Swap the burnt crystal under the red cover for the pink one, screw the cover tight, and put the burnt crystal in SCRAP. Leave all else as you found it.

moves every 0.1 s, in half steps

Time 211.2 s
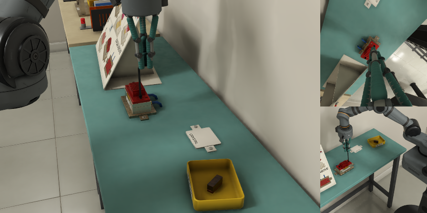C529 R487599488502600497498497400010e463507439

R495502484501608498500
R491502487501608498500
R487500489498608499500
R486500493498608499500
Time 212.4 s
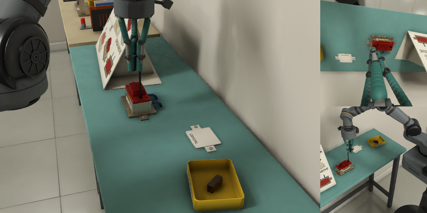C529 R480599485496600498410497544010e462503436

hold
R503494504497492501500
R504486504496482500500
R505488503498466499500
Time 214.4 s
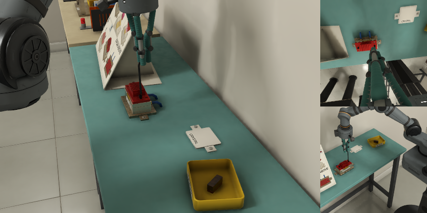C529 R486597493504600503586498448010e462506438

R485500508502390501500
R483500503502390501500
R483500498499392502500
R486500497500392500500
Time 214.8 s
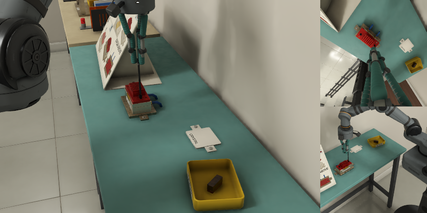C529 R482597493500600505596498528010e461505437

R487500496500390500500
R487500489499390502500
R487500487499390502500
R491500487500400500500
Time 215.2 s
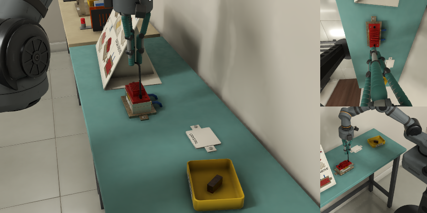C529 R479597492496600504544498590010e461505437

R495500488500412500500
R498498490499430502500e503506495
R499500493500450500500
R500500496500474500500
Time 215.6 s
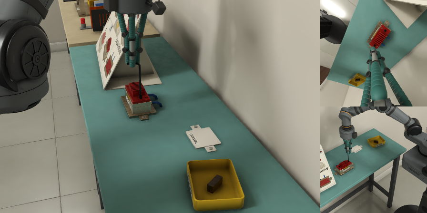C529 R479597489495600501491498600010e462505436

hold
R500500500500498500500
hold
hold
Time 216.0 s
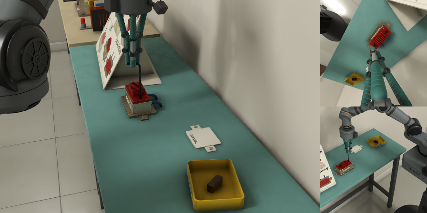C529 R479597489495600501487498599010e462505436

R500506500
R499512502
hold
R500502500
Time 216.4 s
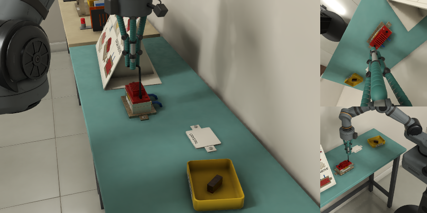C529 R478599489495600501487499599010e462506436

hold
hold
R501502503500524500500
R501502507500550500500
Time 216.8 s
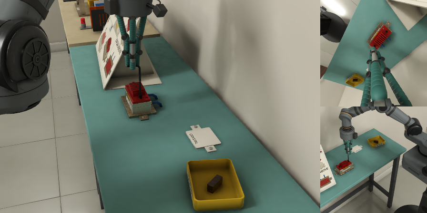C529 R478599489495600501494498600010e462506436

R504502511500572500500
R504502513500590500500
R509502513498602499500
R512502513498608499500
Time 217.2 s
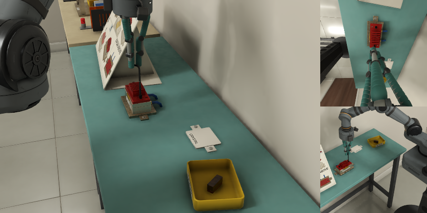C529 R479599492497600503555499583010e461506437

R515502510501612498500
R517500506501612498500
R517500502498612499500
R518500500498610499500e504508502
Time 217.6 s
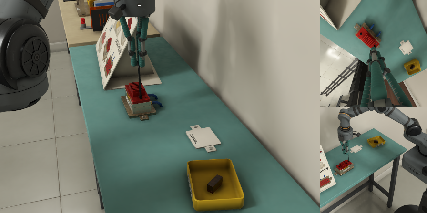C529 R483599494500600504599499514010e462506439

R515500496498610499500
R515500492501612498500
R514500489501612498500
R511500487498612499500
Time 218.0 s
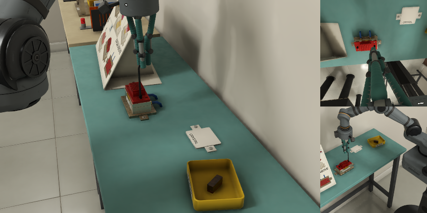C529 R486599492503600502576499435010e462507439

R507500486498612499500
R504500484501610498500
R501500485501610498500
R499500484500612500500
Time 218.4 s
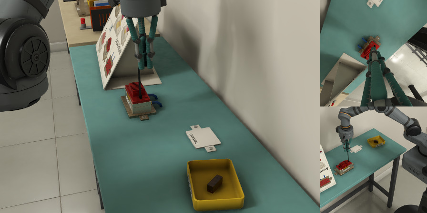C529 R487599489504600499502499400010e463506438

R494500486498612499500
R491500487498612499500
R487500489498612499500
R485500490500612500500e500500491
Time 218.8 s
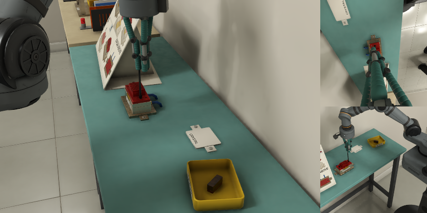C529 R485599486502600496426499433010e462505438

R485500495500612500500
R484500496500610500500
R484500501500602500500
R487500504498590499500
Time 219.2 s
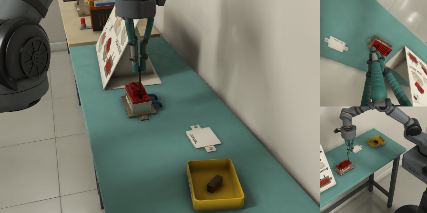C529 R482599485499600497400499508010e462504436

R490500506500570500500
R494500504500550500500
R496500503500528500500
hold
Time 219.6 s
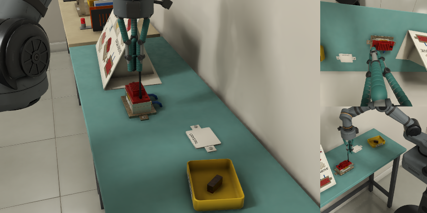C529 R480599486497600497411499546010e461504437

hold
hold
R502494501500492500500
R504486500500482500500
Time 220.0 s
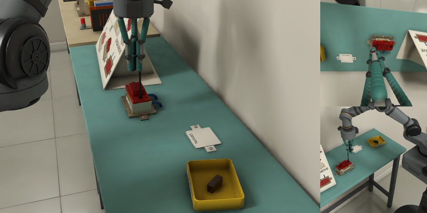C529 R480599486497600497410499544010e461504437

R505490498500466500500
R506496496500450500500
R511500496500430500500
R514500498500412500500
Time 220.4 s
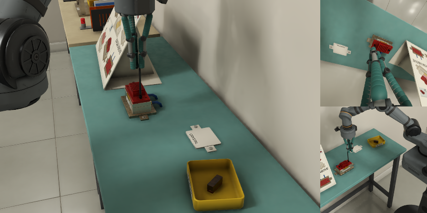C529 R482597485499600496400499508010e461504437

R515500501500400500500
R516500504500394500500
R515500505500392500500
R513500509500392500500
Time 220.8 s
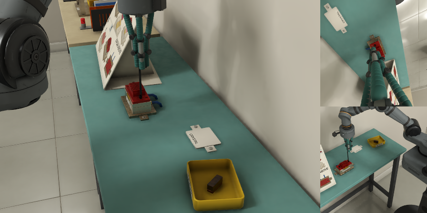C529 R485597486502600496424499435010e462504437

R510500512502390501500
R508500515502390501500
R505500516500390500500
R503500517500392500500
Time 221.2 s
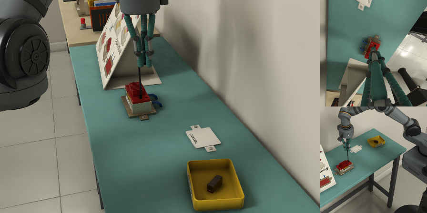C529 R487597489505600499497499400010e462505438

R499500515499392502500
R496500513499390502500
R493500514502390501500
R489500513502390501500e503508495
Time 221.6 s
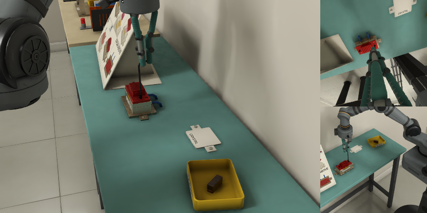C529 R486598492504600503572499430010e462505438

R487500509500390500500
R486500506499390502500
R484500505501390503500
R483500503501390503500
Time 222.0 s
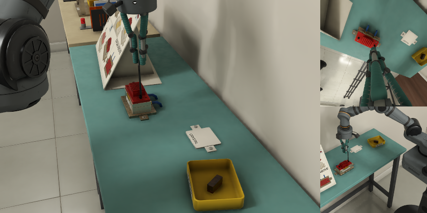C529 R483598494500600505600499506010e462506438

R484498496500390500500
R484498492500392500500
R485500490500390500500
R488502487499392502500
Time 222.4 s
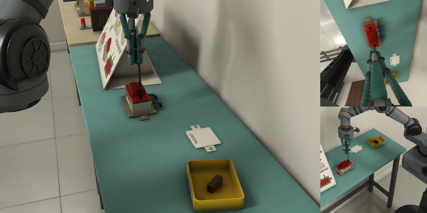C529 R480597492497600504563499578010e461506437

R491500487499400502500
R495500488500410500500
R498500490500430500500
R499500493500452500500
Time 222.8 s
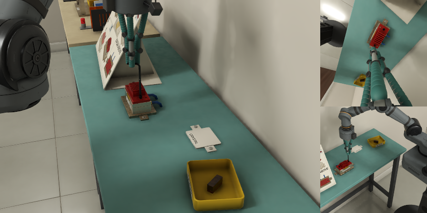C529 R478597490496600501501499600010e461505437

R500500496500474500500
hold
R500500500500498500500
hold
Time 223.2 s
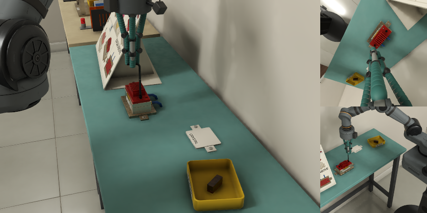C529 R478597489496600500489499599010e461505437

hold
R500506500
R500512500
hold
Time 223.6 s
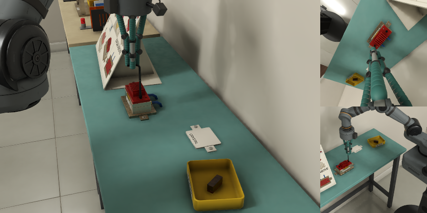C529 R478599489496600500489499599010e461506437

hold
hold
R501500503500524500500
R501502507500550500500
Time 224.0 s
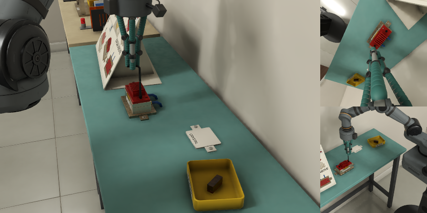C529 R478599490495600501496499600010e462506437

R504502511500572500500
R505502512500590500500
R509502513499600497500
R512502513499608497500e501510503
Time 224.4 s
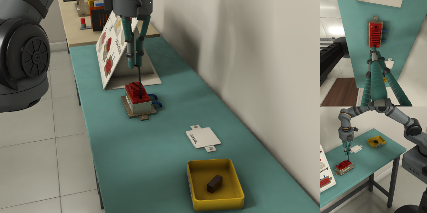C529 R479599492497600503557499582010e461506438

R515502510499610497500
R518502504500610500500
R519502503500612500500
R516502499498612499500
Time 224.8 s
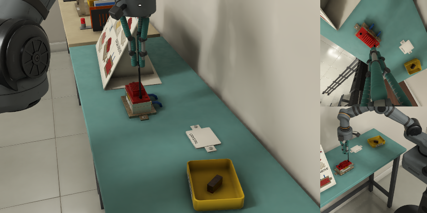C529 R483599494500600504599500512010e462508439

R515502496498610499500
R515502492498610499500
R513500488498612499500
R509500487499612497500
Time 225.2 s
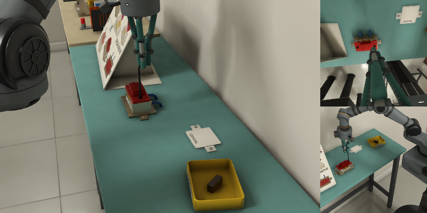C529 R486599492502600502575500434010e463507439

R505500485499610497500
R504500484500612500500
R501500485500612500500
R498500486498610499500
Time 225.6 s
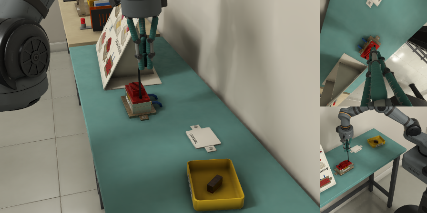C529 R487599488503600500500500400010e463506438

R494500486498610499500
R491500487500610500500e502500492
R487500489500610500500
R487500491500612500500
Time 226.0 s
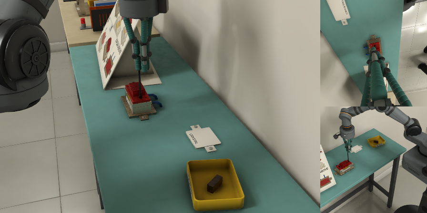C529 R485599486501600497426499433010e463505437

R485500495498612499500
R483500498498608499500
R484500501498600499500
R487502504500590500500
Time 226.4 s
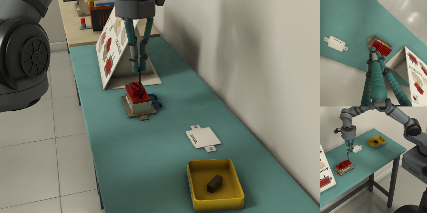C529 R482599485499600497400499507010e461504437

R491502504500572500500
R494502504500552500500
R496502503500528500500
hold
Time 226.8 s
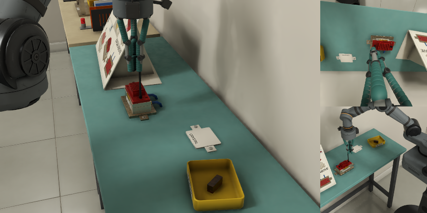C529 R480600486498600497411499546010e461504437

hold
R502494501499492502500
R504488502497482501500
R504490500500466500500
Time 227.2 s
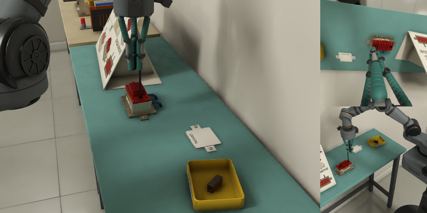C529 R481598486498600496409499540010e461504437

R508496497500448500500
R512498495500428500500
R514500498500412500500
R515500501500402500500
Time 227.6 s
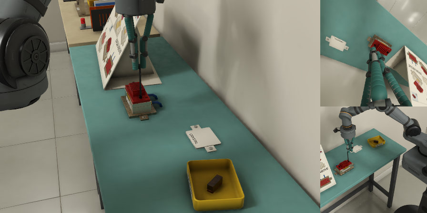C529 R483598485500600496401499489010e461504437

R514500503500394500500
R515500505502392501500
R513500509502392501500
R512500513502390501500
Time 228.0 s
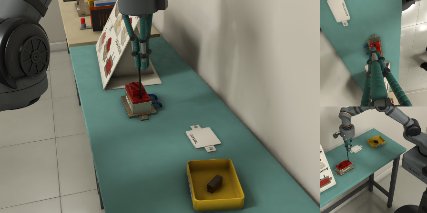C529 R486598486503600497439500421010e462504437

R509500513500390500500e504510500
R505500516500390500500
R501500516502390501500
R498500517502392501500
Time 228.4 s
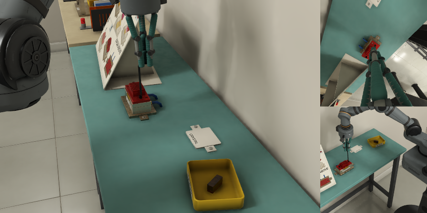C529 R487598490504600501518500402010e462506437

R495500515500390500500
R493500514500390500500
R489500513499390502500
R487500509499390502500
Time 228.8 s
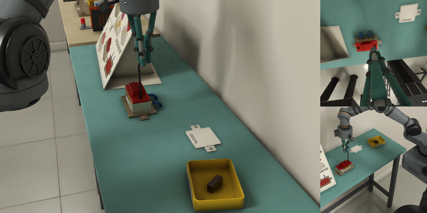C529 R486598493503600503585499447010e462506438

R486500506500390500500
R485498504502390501500
R484498501501390503500
R484500496499392502500
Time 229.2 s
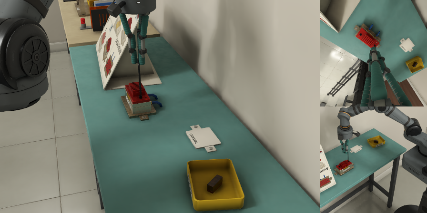C529 R482597494499600505596500527010e462506438

R485502495500390500500
R485500490500390500500
R488500487500392500500
R491500487499400502500
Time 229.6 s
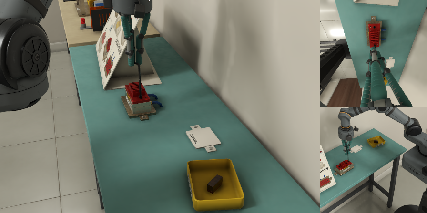C529 R479598492497600503545499589010e461505438

R496500487499412502500
R498500490500430500500
R499500493500450500500
R497500496500472500500
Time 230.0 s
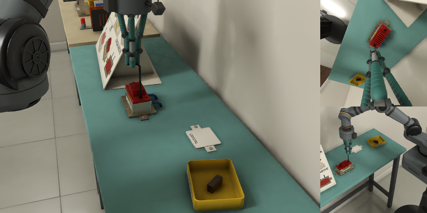C529 R478598489496600500493500600010e461505437

hold
R500500500
hold
hold
R500506500
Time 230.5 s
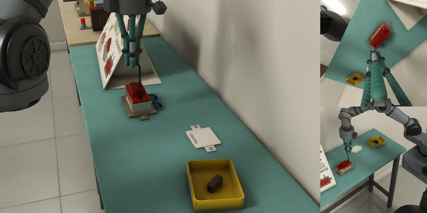C529 R478598489496600500489500599010e461505437

R500510500
R500508500
hold
hold
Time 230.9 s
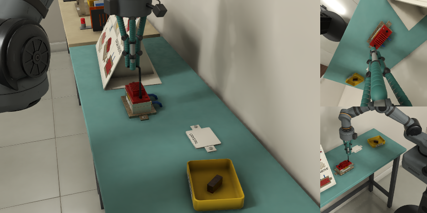C529 R478599489496600500489500599010e461506438

R501502503500522500500e502506496
R501502507500550500500
R504502511500572500500
R506500514500590500500
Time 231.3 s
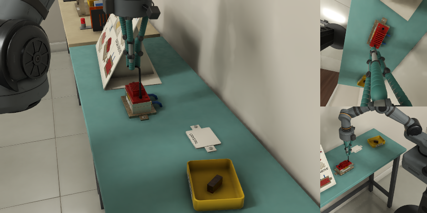C529 R479599491496600501522500598010e462507438

R509500513499602497500
R512500513499608497500
R513500509501610498500
R517500506501610498500
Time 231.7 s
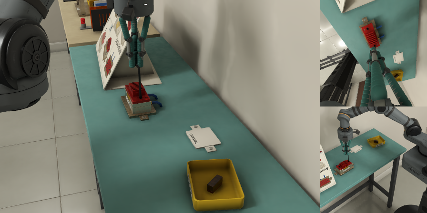C529 R481600493499600503585500552010e462507439

R517500502500610500500
R516500499500610500500e507508499
R515500496498610499500
R515500492498612499500
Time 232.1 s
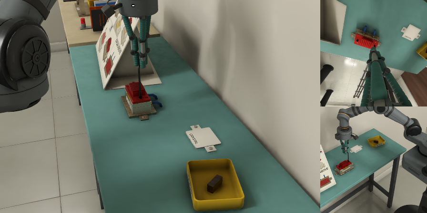C529 R485600493501600503596500472010e463508439

R513500488501612498500
R509500487501610498500
R507500486500610500500
R505500485497612501500
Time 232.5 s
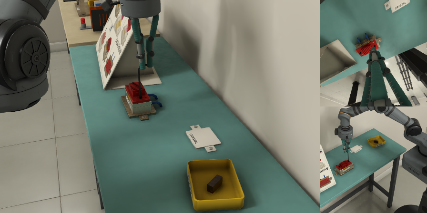C529 R487600490503600502543500410010e463507438

R501500485498612499500
R496500485498610499500
R493500483500610500500
R491500487500612500500
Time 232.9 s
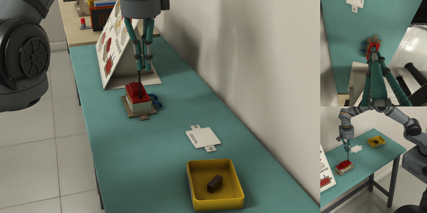C529 R487600487503600499461500408010e463505437

R487500489500612500500
R484500492498612499500
R482500496498612499500e496502498
R483500498500610500500
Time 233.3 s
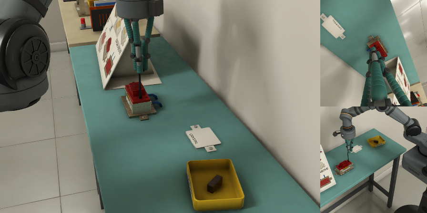C529 R483600485501600496405500468010e462505436

R487500500502602501500
R487500503500590500500
R490500506498570499500
R493500505500550500500
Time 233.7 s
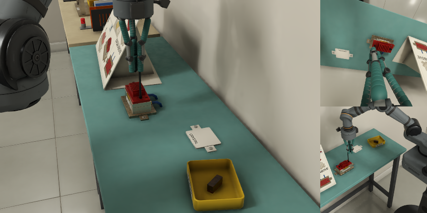C529 R481600485499600497406500535010e461504437

R497500501500526500500
hold
R500500500500502500500
hold
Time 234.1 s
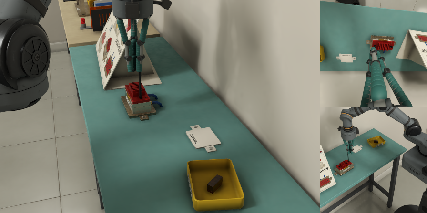C529 R480600486498600497411500546010e461504437

hold
R503494499500492500500
R503488499500482500500
R505490498500466500500
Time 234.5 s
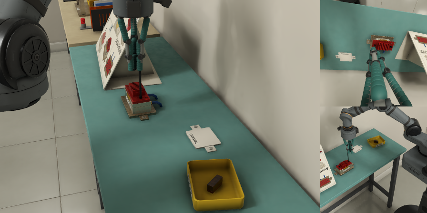C529 R481598486498600497408500540010e461504436

R506496496500450500500
R511500496500430500500
R514500498500412500500
R515500501500400500500
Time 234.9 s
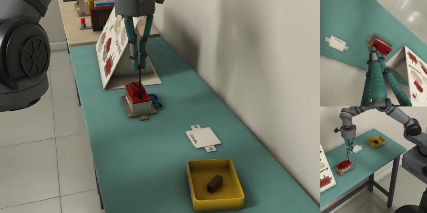C529 R483598485500600497401500490010e461504436

R516500504500392500500
R514500507502390501500
R513500509501392503500
R513500511500392500500
